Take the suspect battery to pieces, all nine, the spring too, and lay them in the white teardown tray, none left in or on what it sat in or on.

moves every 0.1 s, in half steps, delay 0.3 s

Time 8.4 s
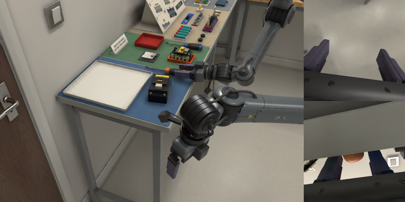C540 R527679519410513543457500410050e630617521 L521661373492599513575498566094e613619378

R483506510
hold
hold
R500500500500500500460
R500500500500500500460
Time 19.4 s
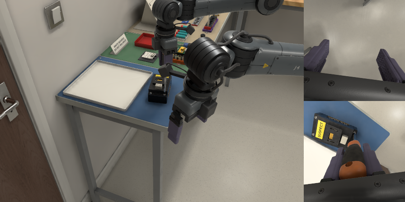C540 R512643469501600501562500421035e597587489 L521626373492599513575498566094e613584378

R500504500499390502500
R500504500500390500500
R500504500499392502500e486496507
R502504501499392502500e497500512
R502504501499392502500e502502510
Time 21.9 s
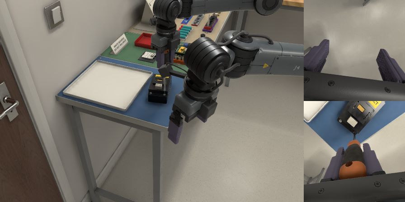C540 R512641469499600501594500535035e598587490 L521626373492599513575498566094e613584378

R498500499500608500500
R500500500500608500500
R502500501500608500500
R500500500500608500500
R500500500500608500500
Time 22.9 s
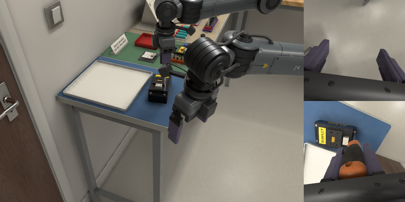C540 R512642469501600500495500400035e598587493 L522626373492599513575498566094e613584378

R500500500500608500500
R502500501500608500500
R500500500500608500500
R498500499500608500500
R500500500500608500500
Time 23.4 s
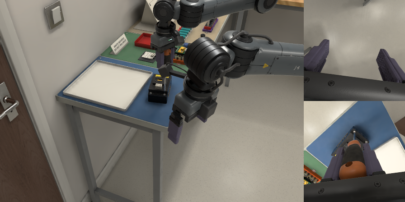C540 R512642469501600499407500464035e594586494 L522626373492599513575498566094e613584378

R500500500500608500500
R500500500500608500500e488498502
R498498499502608501500e497500503
R501500503501608498500e499500502
R499500502500602500500e498500499
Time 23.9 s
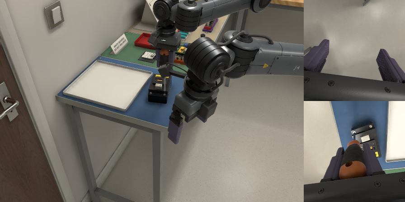C540 R512642469499600499416500555035e589585493 L521626373492599513575498566094e613584378

R500506500500562500500
R501510498
R501508498500494500500
R502504501501478498500
R501504503501442498500
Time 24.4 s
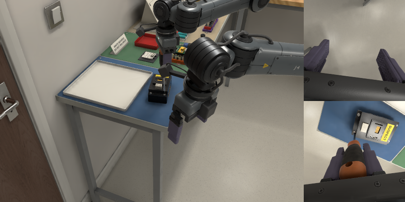C540 R512643469499600500480500598035e589585492 L521626373492599513575498566094e613584378

R504504502500406500500
R504504502500392500500
R502504501503390499500
R502504501503388499500
R503504503500388500500
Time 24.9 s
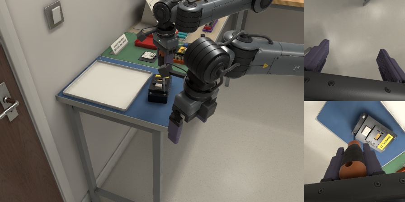C540 R512643469499600499434500575035e594586493 L521626373492599513575498566094e613584378

R503504503500390500500
R501504503502390501500
R501504503502388501500
R501504503502388501500
R501504503502388501500
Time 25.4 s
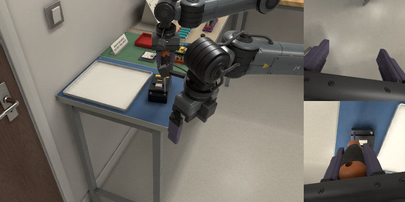C540 R512643469500600499404500471035e598587493 L521626373492599513575498566094e613584378

R501504503502388501500
R501504503502390501500
R499504502502390501500
R499504502502388501500
R499504502501388503500
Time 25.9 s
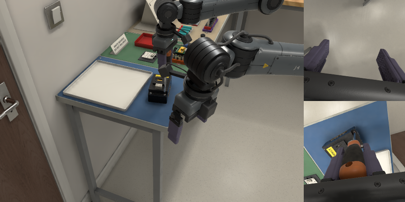C540 R512643469501600499467500405035e600587492 L521626373492599513575498566094e613584378

R501504503499388502500
R500504500499388502500
R500504500502388501500
R500504500502390501500
R502504501499390502500
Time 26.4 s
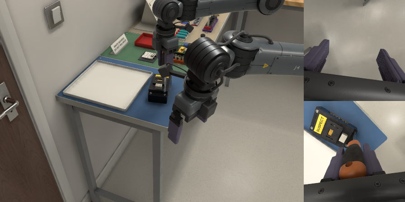C540 R512643469501600500573499432035e599587490 L521626373492599513575498566094e613584378

R502504501499388502500
R500504500500388500500
R500504500500388500500
R502504501500388500500
R502504501500390500500e484498502
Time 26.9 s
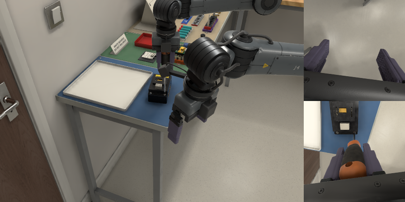C540 R512643469500600500598500519035e594586488 L521626373492599513575498566094e613584378

R502504501500388500500e492500503
R502504501500388500500e498500506
R502504501500390500500e500500504
R502504501500396500500e500502504
R502504501500434500500
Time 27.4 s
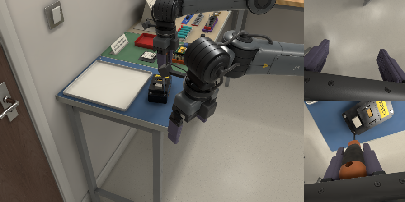C540 R512643469500600500532500595035e591585487 L521626373492599513575498566094e613584378

hold
hold
R502496501500506500500
R502490501500522500500
R500490500500558500500
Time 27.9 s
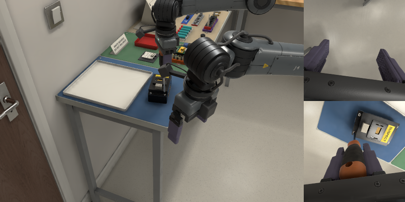C540 R512643469500600500474500597035e590585486 L521626373492599513575498566094e613584378

R499496502500592500500
R499500502502604501500
R500500500502608501500
R500498500501608503500
R500500500499608502500
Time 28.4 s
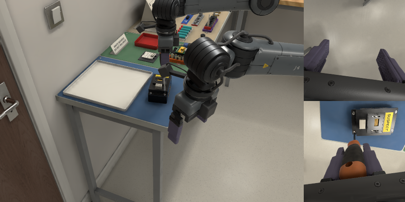C540 R512641469500600500536500593035e594586487 L522626373492599513575498566094e613584378

R500500500500608500500
R500500500500608500500
R500500500502608501500
R500500500500608500500
R500498500500608500500
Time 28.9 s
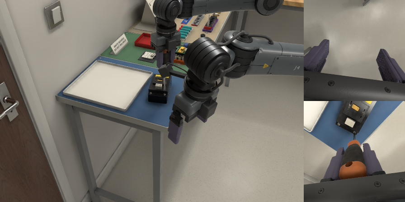C540 R512641469500600501599500515035e599587490 L521626373492599513575498566094e613584378

R500500500500608500500
R500500500502608501500
R500500500500608500500
R500500500500608500500
R500500500500608500500
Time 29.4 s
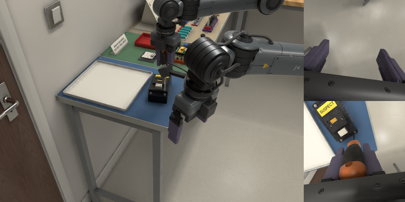C540 R512641469501600501571500429035e599587493 L522626373492599513575498566094e613584378

R500500500500608500500
R500500500500608500500
R498500499502608501500
R498498499502608501500
R500498500500608500500
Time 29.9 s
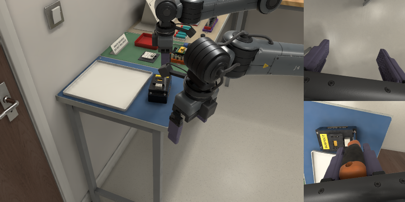C540 R513642469501600500464500407035e598587494 L522626373492599513575498566094e613584378

R502500501500608500500
R500500500500608500500
R498500499500608500500
R500500500500608500500
R500498500500608500500
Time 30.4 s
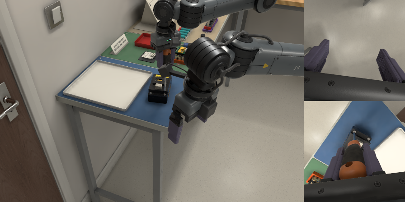C540 R512641469500600500403500474035e593586494 L522626373492599513575498566094e613584378

R500500500500608500500e485496500
R497500501502608501500e498498499
R500502500500608500500e502500501
R500502500500602500500e500502500
R500504500500562500500
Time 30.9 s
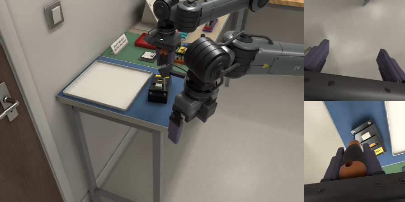C540 R512641469499600500437500578035e589585494 L521626373492599513575498566094e613584378

R501508503
R502508501500496500500
R502506501501478498500
R502504501501440498500
R502504501501406498500
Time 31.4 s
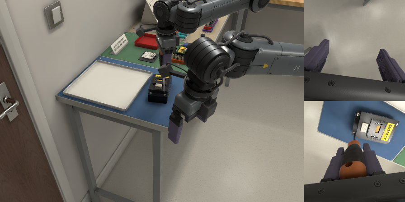C540 R512643469499600500480500598035e590585493 L521626373492599513575498566094e613584378

R504504502502392501500
R504504502502390501500
R502504501503390499500
R501504503503390499500
R501504503501388498500
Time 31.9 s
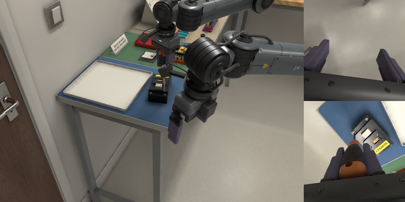C540 R512643469499600499420500560035e595587493 L521626373492599513575498566094e613584378

R501504503502388501500
R501504503502390501500
R501504503502390501500
R501504503502388501500
R501504503502388501500
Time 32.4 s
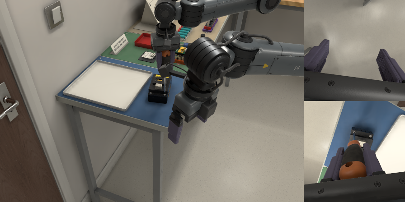C540 R512643469500600499412500452035e599587493 L521626373492599513575498566094e613584378

R501504503502388501500
R501504503502388501500
R501504503502390501500
R501504503502390501500
R501504503502388501500
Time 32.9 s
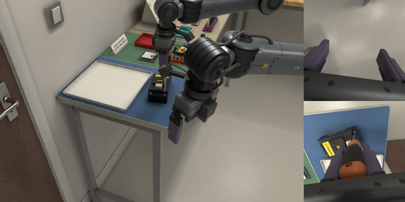C540 R512643469500600499488499401035e600587491 L521626373492599513575498566094e613584378

R500504500502388501500
R500504500502388501500
R499504502502388501500
R501504503500388500500
R501504503500390500500
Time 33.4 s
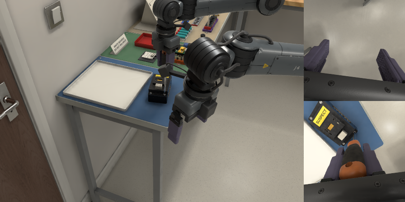C540 R512643469501600500586500449035e598587489 L521626373492599513575498566094e613584378

R502504501502390501500
R502504501502390501500
R502504501500388500500
R502504501500388500500e483496499
R502504501500390500500e490498502
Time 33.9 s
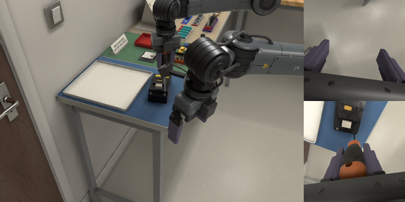C540 R512643469500600501592500539035e593586487 L521626373492599513575498566094e613584378

R502504501500388500500e498500506
R502504501500388500500e500500504
R502504501500396500500e500500504
R502504501500436500500
R502504501500476500500
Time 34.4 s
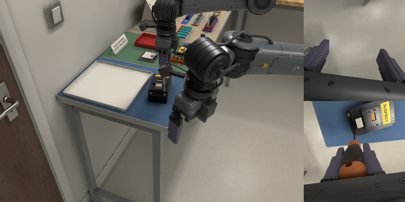C540 R512643469500600500502500600035e591585486 L521626373492599513575498566094e613584378

hold
hold
R502496501500508500500
R502490501500524500500
R500490500502558501500
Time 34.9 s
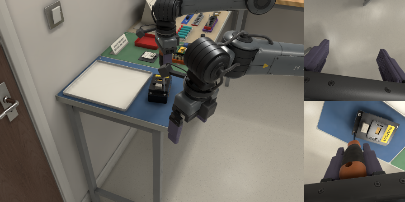C540 R512643469500600500473500596035e590585486 L521626373492599513575498566094e613584378

R498496499502590501500
R499500502500606500500
R499500502499608502500
R500498500499608502500
R500500500500608500500
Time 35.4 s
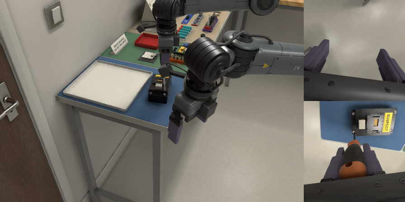C540 R512641469500600501536500593035e594586486 L521626373492599513575498566094e613584378

R500500500500608500500
R500500500502608501500
R500500500502608501500
R500500500500608500500
R501500498500608500500
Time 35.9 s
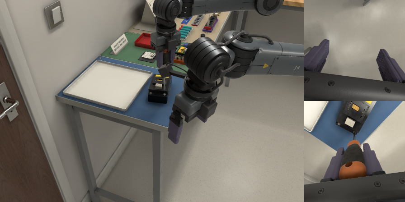C540 R512641469500600501597500526035e599587490 L521626373492599513575498566094e613584378

R500500500500608500500
R500500500500608500500
R500500500500608500500
R500500500500608500500
R500498500500608500500
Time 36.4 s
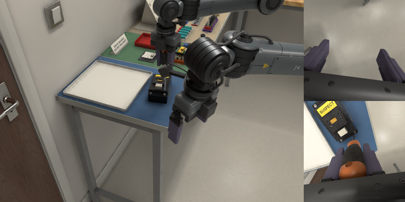C540 R512641469501600501563500422035e600587492 L521626373492599513575498566094e613584378

R500498500502608501500
R500500500502608501500
R500500500500608500500
R498500499500608500500
R498500499500608500500
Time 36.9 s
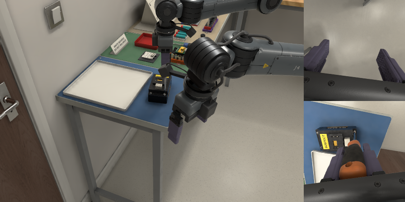C540 R513641469501600500464501407035e598587494 L521626373492599513575498566094e613584378

R500500500500608500500
R500500500500608500500e473494502
R500498500502608501500
R500498500502608501500
R499500502500608500500e486496498
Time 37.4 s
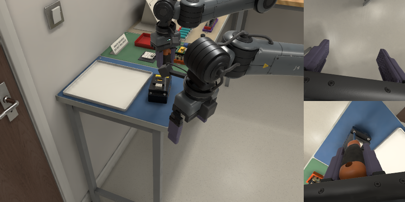C540 R512641469500600499403500474035e593586494 L522626373492599513575498566094e613584378

R499500502500608500500e494498498
R500500500500608500500e498500499
R500500500500610500500e497500501
R500500500500602500500e500502500
R500506500500562500500
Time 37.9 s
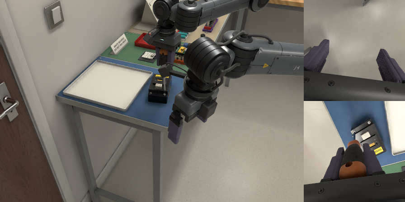C540 R512641469500600500429500571035e589585495 L521626373492599513575498566094e613584378

R502510501
R501508498500494500500
R502504501501478498500
R502504501501442498500
R504504502500408500500
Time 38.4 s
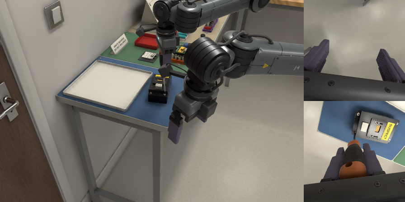C540 R512643469499600500480500598035e590585493 L521626373492599513575498566094e613584378

R504504502502392501500
R502504501503390499500
R501504503503388499500
R501504503501388498500
R501504503503390499500
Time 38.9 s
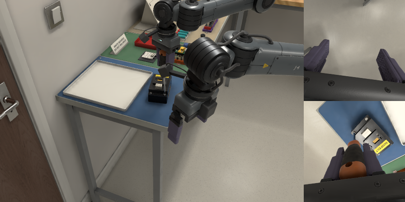C540 R512642469500600500414500552035e595586494 L521626373492599513575498566094e613584378

R501504503502390501500
R503504503502388501500
R501504503502388501500
R501504503502390501500
R501504503502390501500
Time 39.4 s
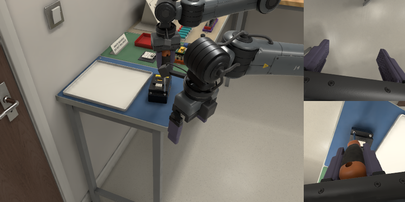C540 R512642469500600499413500451035e599587493 L521626373492599513575498566094e613584378

R501504503502388501500
R499504502502388501500
R500504500502390501500
R500504500502390501500
R501504503502388501500
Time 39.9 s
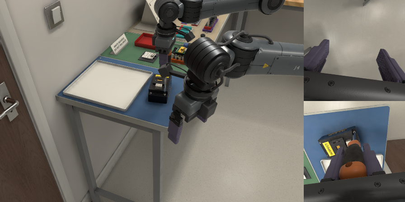C540 R513642469500600499488499401035e600587491 L521626373492599513575498566094e613584378

R501504503500388500500
R501504503502390501500
R500504500502390501500
R499504502500388500500
R502504501500388500500
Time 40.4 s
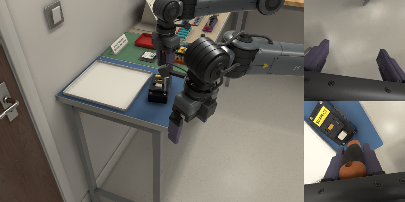C540 R512642469500600499580499440035e598587489 L521626373492599513575498566094e613584378

R502504501502390501500
R502504501502390501500
R502504501500388500500
R502504501500388500500e482496497
R502504501500390500500e492498503
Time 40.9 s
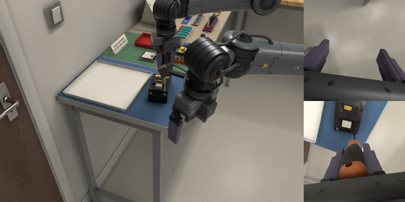C540 R512642469500600500588500548035e593586487 L521626373492599513575498566094e613584378

R502504501500390500500e498500504
R502504501501388498500e500500504
R502504501501396498500e498500504
R502504501500436500500
R502504501500476500500
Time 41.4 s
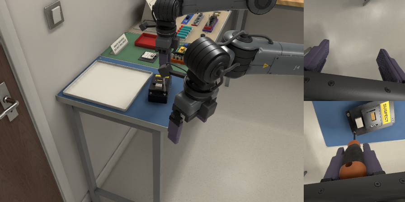C540 R512642469500600500512500599035e591585486 L521626373492599513575498566094e613584378

hold
hold
R504496502500508500500
R504488502500524500500
R501490503500556500500
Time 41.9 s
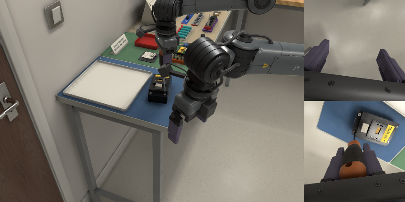C540 R512642469500600500473500596035e591585486 L521626373492599513575498566094e613583378

R498496499500588500500
R500498500502602501500
R500498500502606501500
R500498500500606500500
R500500500499604502500
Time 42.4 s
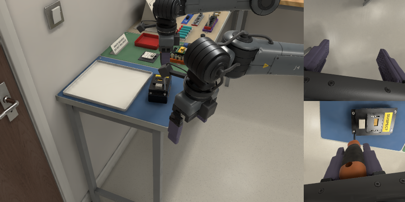C540 R513641469500600500525500597035e595586486 L521626373492599513575498566094e613583378

R500500500501604503500
R500500500500604500500
R500500500500606500500
R500500500500606500500
R500500500500604500500
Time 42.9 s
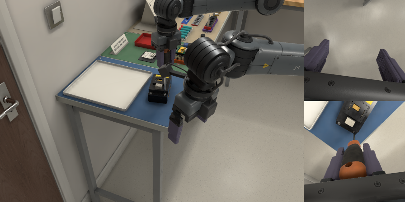C540 R513641470500600501598500520035e599587489 L522626373492599513575498566094e613583378

R500500500500604500500
R500498500500604500500
R500498500500604500500
R500500500500606500500
R500500500500606500500
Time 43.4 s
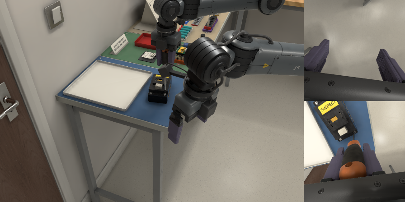C540 R513641470501600500569500428035e600587492 L522626373492599513575498566094e613583378

R500500500500604500500
R497498501500604500500
R495492502500606500500
R488488502500606500500
R472490504501604498500
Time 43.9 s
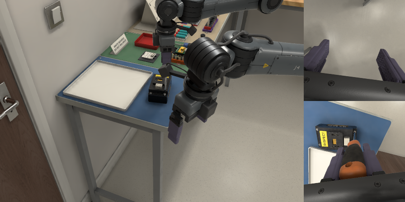C540 R513641470500600500475500403035e599587494 L522626373492599513575498566094e613583378

R456496507501604498500
R449498509502604501500
R455500509502604501500
R466500508500604500500
R477498503499606502500
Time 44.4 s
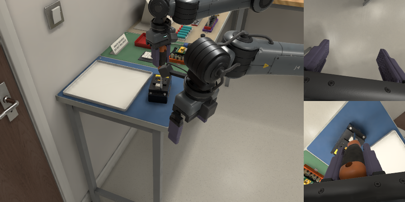C540 R505639471501600499408501461035e587585493 L521626373492599513575498566094e613583378

R488498502502606501500
R497500501502604501500e479492493
R500500500500604500500e492498499
R500500500500604500500e499500502
R499500502500604500500e499500502
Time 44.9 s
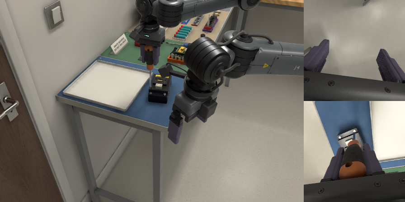C540 R499639472500600500419500558035e578581488 L521626373492599513575498566094e613584378

R500500500500606500500e500500500
R501500498500606500500
R500500500500598500500e491496496
R500498500500560500500
R502500501500520500500
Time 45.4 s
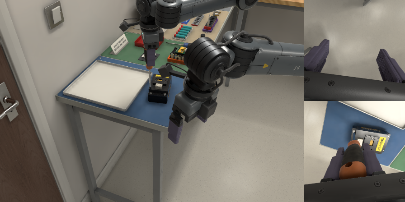C540 R499639472500600500506500600035e577581488 L522626373492599513575498566094e613584378

hold
hold
R500510500
R498522499501500498500
R501522498
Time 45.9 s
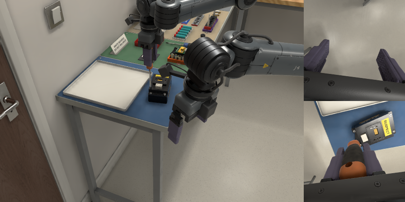C540 R499639472500600500542500591035e576581488 L521626373492599513575498566094e613584378

R500512500
R501508503500498500500
R502506501500494500500
R503504499500486500500
R503504499500474500500
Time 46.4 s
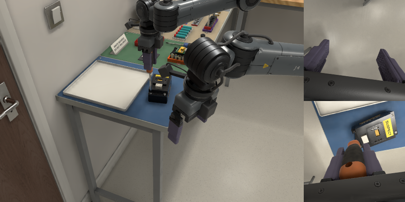C540 R499643472500600500542500591035e577580483 L521626373492599513575498566094e613584378

R502504501500454500500
R502504501500432500500
R502504501500412500500
R503504499501404498500
R504504502501438498500
